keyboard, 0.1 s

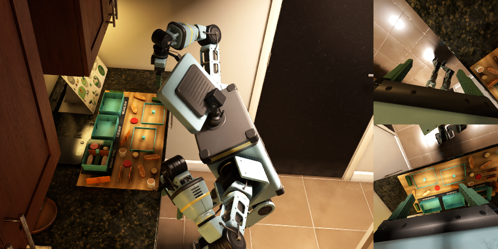R -60 1121 1551, -2 100 0, -8 0 -100, 110. L 17 1238 906, 0 100 0, -50 0 86, 110. Base. Camera 1446, 4 67 74, 100 -6 0

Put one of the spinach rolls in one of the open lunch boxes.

R> a1 f2 w9 e5
